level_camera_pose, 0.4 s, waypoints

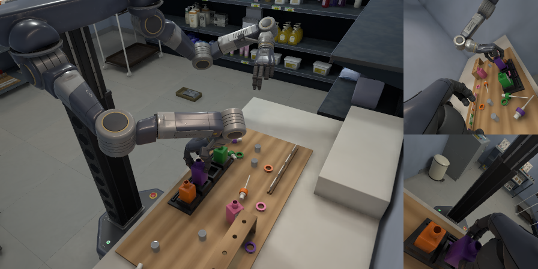R -44 685 685, 0 100 0, -84 0 55, 35, tips 15 20 124, 24 70 126, 6 71 125, -10 42 56, -22 42 51. L 188 573 1005, -8 94 -33, 22 34 91, 50, tips 14 -14 124, 24 -79 126, 6 -79 125, -10 -40 66, -21 -39 59. Base. Camera 803, -3 63 78, 100 5 0
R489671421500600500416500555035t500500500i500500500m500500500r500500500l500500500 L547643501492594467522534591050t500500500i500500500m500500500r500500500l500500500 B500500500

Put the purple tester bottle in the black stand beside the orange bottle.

R489672421500600500416500555020t501517496i499490498m500491497l501500501 Lt500499500
